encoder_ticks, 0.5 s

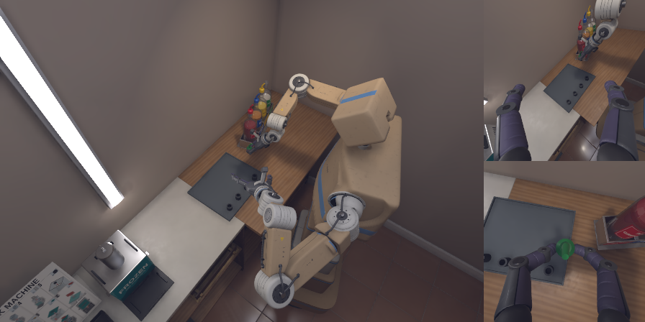R joints 91 20 -116 101 -62 -40 -93, 491 -198 198, 58 -8 -81, -13 -99 0, 22, tips 0 -18 145, 0 20 146. L joints 71 61 -30 141 -71 4 -168, 369 161 487, 48 -70 -53, -87 -43 -23, 126, tips 0 75 146, 0 -74 147. Torso joints 682. Base. Camera 196 754 1397, 20 -57 -80, -94 -34 0
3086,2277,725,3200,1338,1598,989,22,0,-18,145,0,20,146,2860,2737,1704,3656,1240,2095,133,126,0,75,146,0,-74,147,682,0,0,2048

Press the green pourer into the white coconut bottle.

3214,2436,747,3149,1409,1776,716,7,0,19,121,0,-31,107,2860,2738,1704,3656,1240,2096,133,126,0,75,146,0,-74,147,682,0,0,2048
